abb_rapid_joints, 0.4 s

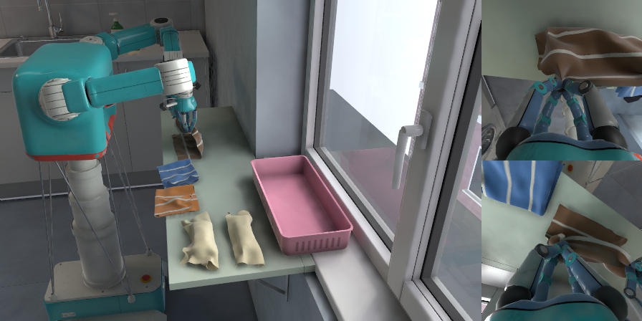R joints 101 28 -87 99 98 -75 14, 389 -1 121, 0 2 -100, 24 97 2, 0, tips 0 -4 123, 4 0 127, 0 7 127, -10 0 127. L joints 90 54 -82 124 -87 78 53, 358 145 120, -1 -2 -100, 82 -57 0, 3, tips 0 9 124, 8 0 123, 0 -8 124, -9 0 123. Torso joints 383. Base. Camera 376 -1494 768, 12 88 -47, 99 -15 -1
T_ROB_R: MoveAbsJ [100.8,27.6,-87.2,99.4,98.5,-74.7,13.9], vmax, fine, tool0;
T_ROB_R: g_MoveTo 0.0;
T_ROB_R: Set_thumb [0.0,-3.6,122.8];
T_ROB_R: Set_index [3.9,0.0,127.0];
T_ROB_R: Set_middle [0.0,6.5,127.2];
T_ROB_R: Set_ring [-10.2,0.0,126.9];
T_ROB_L: MoveAbsJ [89.7,54.0,-82.0,124.2,-87.2,78.0,53.0], vmax, fine, tool0;
T_ROB_L: g_MoveTo 3.3;
T_ROB_L: Set_thumb [0.0,9.2,123.6];
T_ROB_L: Set_index [8.3,0.0,123.2];
T_ROB_L: Set_middle [0.0,-7.5,123.6];
T_ROB_L: Set_ring [-9.2,0.0,123.0];
Set_torso [382.5];
Set_base [0.0,0.0,0.0];

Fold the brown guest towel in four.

T_ROB_R: MoveAbsJ [105.1,29.5,-84.4,99.3,104.1,-77.0,16.5], vmax, fine, tool0;
T_ROB_R: Set_thumb [0.0,22.6,101.3];
T_ROB_R: Set_index [-42.3,0.0,84.9];
T_ROB_R: Set_middle [0.0,-37.1,85.5];
T_ROB_R: Set_ring [33.3,0.0,84.7];
T_ROB_L: MoveAbsJ [93.4,57.3,-77.8,123.2,-79.5,81.1,47.2], vmax, fine, tool0;
T_ROB_L: g_MoveTo 0.0;
T_ROB_L: Set_thumb [0.0,-18.9,102.1];
T_ROB_L: Set_index [-27.4,0.0,90.3];
T_ROB_L: Set_middle [0.0,29.4,88.8];
T_ROB_L: Set_ring [26.5,0.0,90.8];
Set_base [-0.2,0.0,0.0];
